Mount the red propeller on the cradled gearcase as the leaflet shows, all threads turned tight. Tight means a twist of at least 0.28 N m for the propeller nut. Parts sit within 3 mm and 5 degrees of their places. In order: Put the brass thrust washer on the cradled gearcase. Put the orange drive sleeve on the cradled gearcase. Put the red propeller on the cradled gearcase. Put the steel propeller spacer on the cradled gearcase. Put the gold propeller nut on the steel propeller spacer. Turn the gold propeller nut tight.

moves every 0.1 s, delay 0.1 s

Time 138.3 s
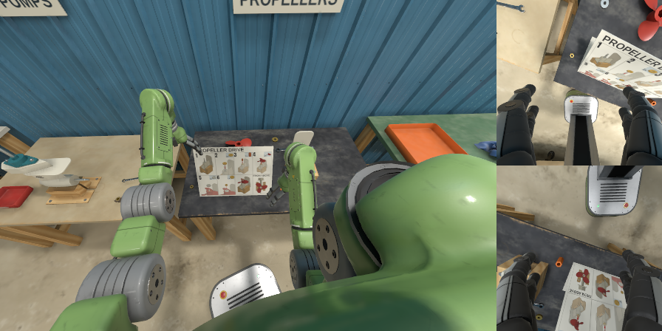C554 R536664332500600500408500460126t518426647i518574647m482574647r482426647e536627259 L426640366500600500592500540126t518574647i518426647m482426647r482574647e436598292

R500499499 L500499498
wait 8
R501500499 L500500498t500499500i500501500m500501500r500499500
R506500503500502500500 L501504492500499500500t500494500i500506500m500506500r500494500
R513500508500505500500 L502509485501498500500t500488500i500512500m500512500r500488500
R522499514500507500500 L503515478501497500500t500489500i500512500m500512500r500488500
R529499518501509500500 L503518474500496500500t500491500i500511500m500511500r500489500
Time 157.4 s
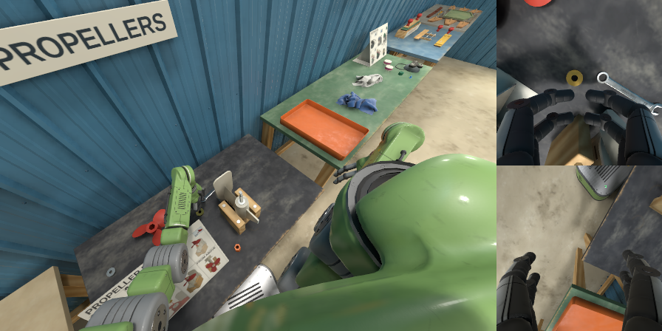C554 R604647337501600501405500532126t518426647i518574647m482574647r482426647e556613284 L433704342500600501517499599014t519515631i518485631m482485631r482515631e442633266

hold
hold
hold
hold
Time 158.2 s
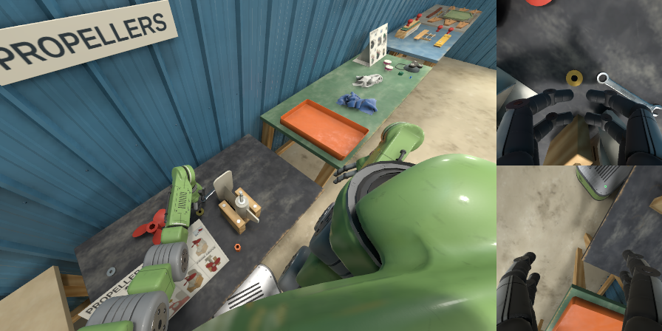C554 R604647337500600500405500532126t518426647i518574647m482574647r482426647e556613283 L432705342500600500513500599024t519520631i518481631m482480631r482520631e441633266

L499507499500488500500i500489500
L498508498501485500500
L497509496501483500500
L496509496500482500500t500500499
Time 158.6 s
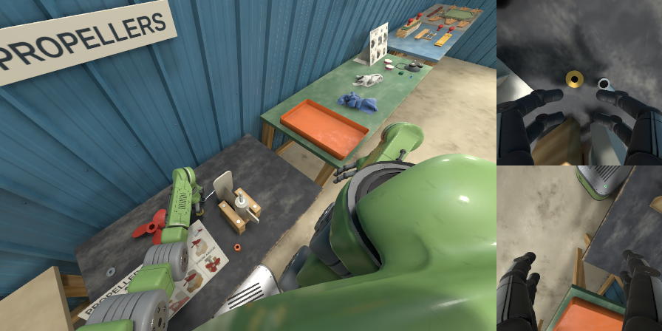C554 R604648336500600500405500532126t518426647i518574647m482574647r482426647e555613282 L432709340500600500492500600044t519530632i518470631m482470631r482529631e440634264

L496508497500482500500
L497508497500484500500
L498508497500487500500
L498505499501490500500
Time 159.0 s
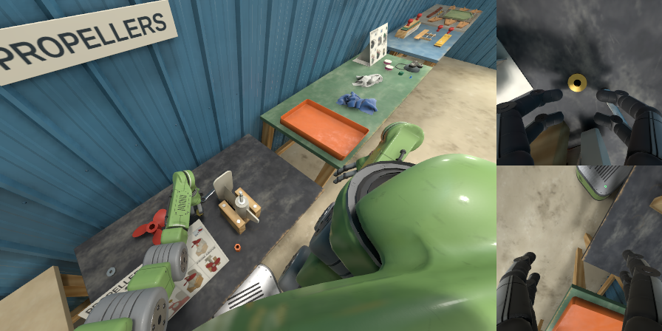C554 R604647336500600500405500532126t518426647i518574647m482574647r482426647e556613283 L431713340500600500469500595044t519530631i518470631m482470631r482530631e440634265

L499503498501493500500
hold
hold
L499499499500500500500
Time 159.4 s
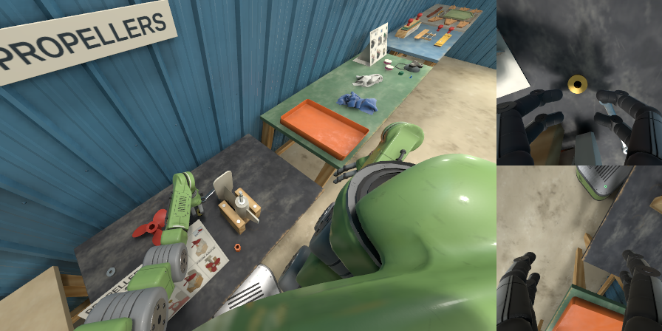C554 R604647336500600500405500532126t518426647i518574647m482574647r482426647e555613283 L430714340500600501463499593044t519530631i518470631m482470631r482530631e440634264

hold
hold
L500499499
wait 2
L499501499500497500500
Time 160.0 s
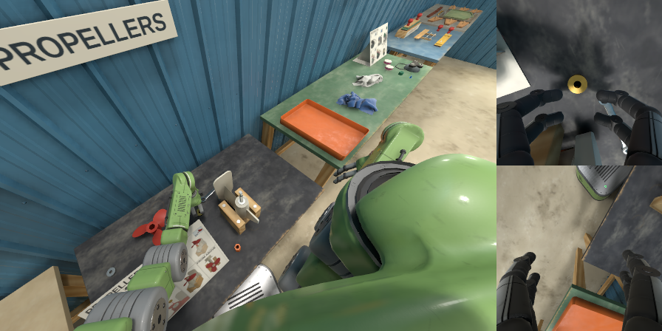C554 R604647336500600500405500532126t518426647i518574647m482574647r482426647e555613283 L430713340500600500463500593044t519530631i518470631m482470631r482530631e440634264

L499503498500494500500
L498505498500490500500
L498507497500487500500
L498508497500484500500
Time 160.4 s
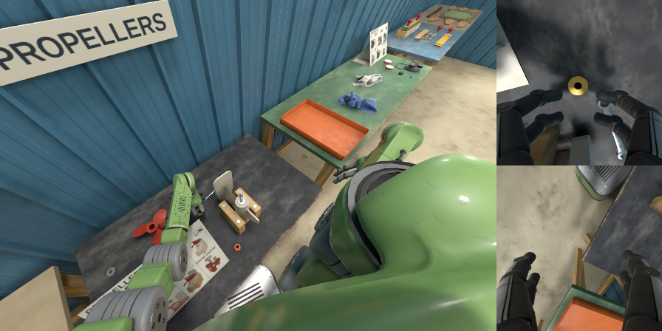C554 R604647336500600500405500532126t518426647i518574647m482574647r482426647e555613283 L430716339500600500451500587044t519530631i518470631m482470631r482530631e440634265

L498510496500482500500
L498509497500482500500
L498508498501484500500
L498509497501486500500
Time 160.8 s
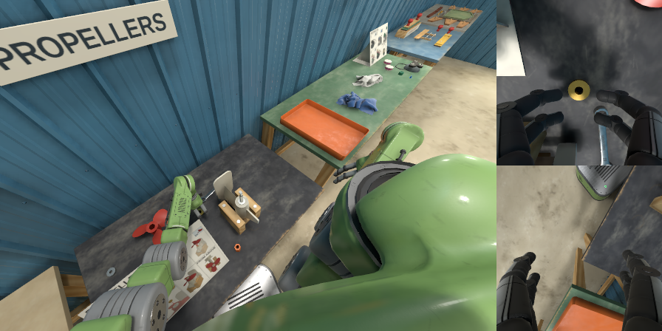C554 R604647336500600500405500532126t518426647i518574647m482574647r482426647e555613283 L429720339500600500431500572044t519530631i518470631m482470631r482530631e439634265

L499512496500490500500
L500519498500494500500
L500525499
L500523499
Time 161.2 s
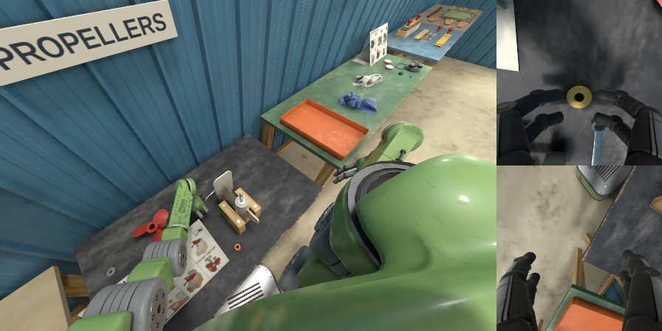C554 R604647336500600500405500532126t518426647i518574647m482574647r482426647e555613283 L429728338500600500424500565044t519530631i518470631m482470631r482530631e439632269

L500516499
L500508499
hold
hold
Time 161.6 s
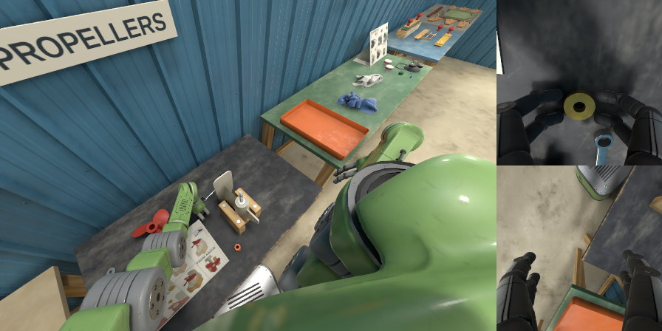C554 R604647336500600500405500532126t518426647i518574647m482574647r482426647e555613283 L429732338500600500424500565044t519530631i518470631m482470631r482530631e439630272

L499499498
Lt500496500i500503500m500503500r500497500
Lt500491500i500509500m500509500r500491500
Lt500488500i500512500m500512500r500488500
